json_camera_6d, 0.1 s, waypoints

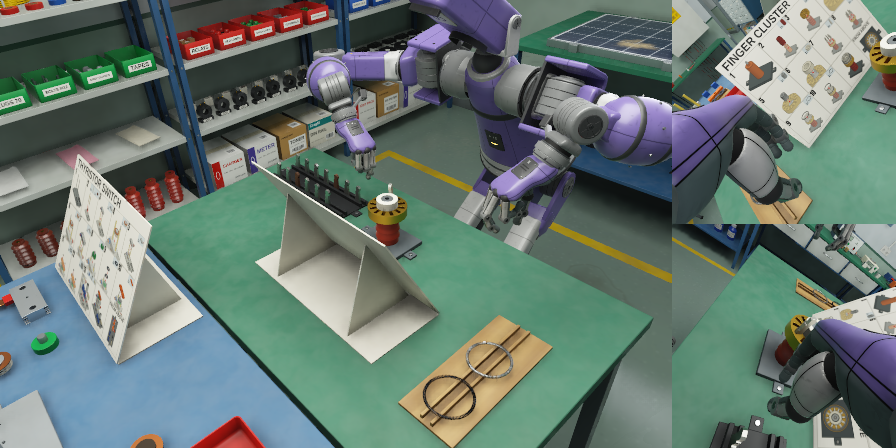R 73 -136 1332, 7 81 58, 49 47 -73, 11, tips 15 28 125, 15 65 126, 6 43 73, -10 40 66. L 324 -5 987, 7 81 58, 96 -20 17, 33, tips 15 -22 124, 24 -71 125, 6 -71 125, -10 -40 66. Base. Camera 794, -7 -81 -58
{"right": {"position": [0.073, -0.136, 1.332], "rotation": [0.871, -0.333, 0.360, 0.485, 0.475, -0.734], "gripper": 0.011, "thumb": [0.015, 0.028, 0.125], "index": [0.015, 0.065, 0.126], "middle": [0.006, 0.043, 0.073], "ring": [-0.010, 0.040, 0.066]}, "left": {"position": [0.324, -0.005, 0.987], "rotation": [-0.257, -0.546, 0.798, 0.964, -0.200, 0.173], "gripper": 0.033, "thumb": [0.015, -0.022, 0.124], "index": [0.024, -0.071, 0.125], "middle": [0.006, -0.071, 0.125], "ring": [-0.010, -0.040, 0.066]}, "base": [0.000, 0.000, 0.000]}

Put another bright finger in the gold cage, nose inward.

{"right": {"position": [0.065, -0.125, 1.378], "rotation": [0.774, -0.412, 0.482, 0.630, 0.417, -0.655], "gripper": 0.011, "thumb": [0.016, 0.028, 0.125], "index": [0.015, 0.064, 0.125], "middle": [0.006, 0.043, 0.074], "ring": [-0.010, 0.041, 0.066]}, "left": {"position": [0.324, -0.005, 0.986], "rotation": [-0.257, -0.545, 0.798, 0.964, -0.201, 0.173], "gripper": 0.034, "thumb": [0.015, -0.022, 0.124], "index": [0.024, -0.071, 0.125], "middle": [0.006, -0.071, 0.125], "ring": [-0.010, -0.040, 0.066]}, "base": [0.000, 0.000, 0.000]}
